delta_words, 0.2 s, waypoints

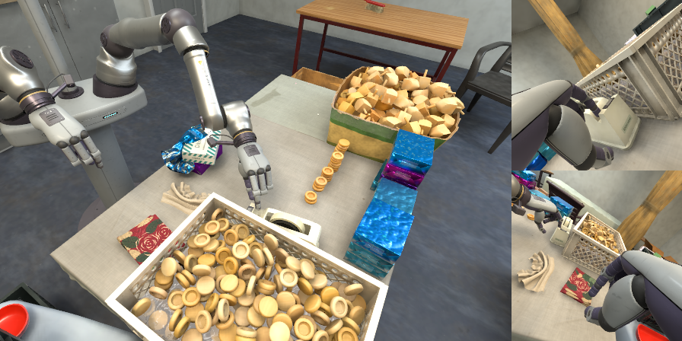R -379 480 497, 18 98 -7, 73 -18 -66, 1, tips 17 35 137, 24 67 138, 6 37 98, -11 31 88. L 24 586 481, 19 87 -46, -33 49 80, 27, tips 17 -18 137, 26 -87 138, 5 -36 98, -11 -30 88. Camera 657, 3 70 71, 100 -4 0

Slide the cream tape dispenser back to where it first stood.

R right 0 open 1t499500500i500500500m500500500r500500500 L left 40 down 1 away 24 tipaway 0 close 4t500500500i499508499m500500500r500500500
